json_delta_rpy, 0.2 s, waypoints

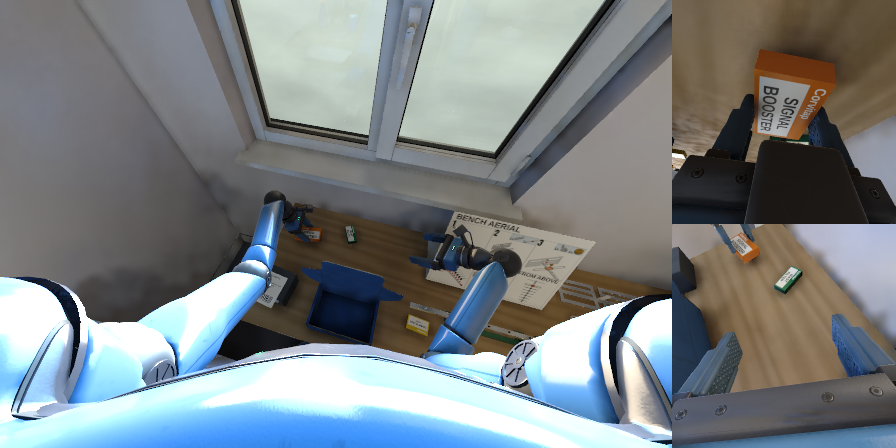R 450 -268 213, 47 67 -58, 82 -57 0, 94. L 594 135 54, -3 -44 -90, 100 -10 1, 57. Base. Camera 102 2 873, 55 2 -84, 3 -100 0

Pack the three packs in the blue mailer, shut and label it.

{"right": {"position": {"x": -0.7, "y": 0.0, "z": 0.4}}, "left": {"position": {"x": -21.3, "y": 3.5, "z": 41.3}, "rotation": {"roll": -3.8, "pitch": -2.1, "yaw": 1.7}, "grip": 0.50}, "base": {"forward": 0.2, "left": 0.0, "turn_left": 0.0}}
